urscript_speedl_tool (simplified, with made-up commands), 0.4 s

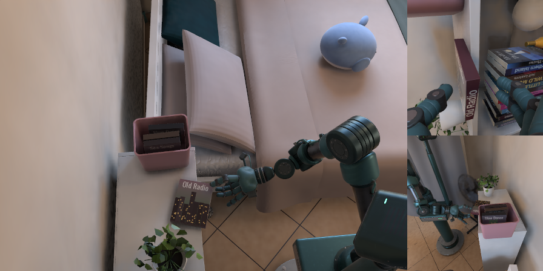R 47 1228 538, -94 29 -16, 29 96 5, 61, tips 0 -42 144, 35 101 131, 12 38 147, -12 38 146, -35 103 129. Camera 1241, 0 85 53, 100 0 0

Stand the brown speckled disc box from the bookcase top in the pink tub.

speedl(in_tool([0.002, -0.014, 0.047, 0.00, -0.10, -0.03]), a=5)
rq_move(159)
set_thumb([0.000, 0.012, 0.000])
set_index([0.000, 0.000, 0.000])
set_middle([0.000, -0.015, 0.000])
set_ring([0.000, -0.015, 0.000])
set_little([0.000, 0.000, 0.000])
